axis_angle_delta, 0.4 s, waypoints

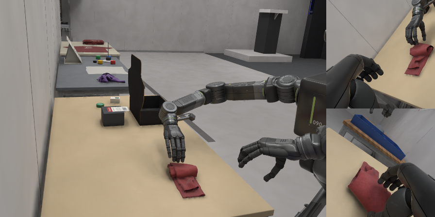R 533 -306 52, 15 40 -91, 33 84 42, 59, tips 15 10 124, 21 84 126, 4 84 125, -12 84 122, -28 86 109. L 528 52 187, 20 -34 -92, -47 79 -40, 60, tips 15 -9 124, 21 -85 126, 4 -84 125, -12 -85 121, -27 -86 110. Base. Camera 1162 541 594, -51 -80 -31, -85 52 5

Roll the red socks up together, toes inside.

right position: 0.2 0.5 -1.2; rotation: -0.71 0.21 0.67 0.2; gripper: 4.8; thumb: 0.0 0.5 0.0; index: 0.0 -0.6 0.0; middle: 0.0 -0.6 0.0; ring: 0.0 -0.6 0.0; little: 0.0 -0.6 0.0
left position: 0.0 0.0 0.0; gripper: 6.0; thumb: 0.0 0.1 0.0; index: 0.0 0.0 0.0; little: 0.0 0.0 0.0
base: 0.0 0.0 0.0
